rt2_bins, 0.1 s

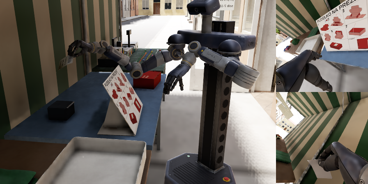R 775 -298 1154, 81 24 -53, 51 15 85, 0, tips 15 40 124, 20 51 125, 4 52 125, -12 52 122, -27 49 109. L 417 139 994, 7 0 -100, -100 1 -7, 96, tips 15 12 123, 21 -104 125, 4 -106 125, -12 -107 122, -28 -103 103. Base. Camera 1285 1064 1398, -54 -78 -31, -82 57 -1

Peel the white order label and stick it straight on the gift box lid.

0 128 128 128 128 128 128 255 128 128 128 128 128 128 128 128 128 128 128 128 128 128 128 128 128 128 128 128 128 0 128 128 128 128 128 128 128 128 128 128 128 128 128 128 128 128 128 128
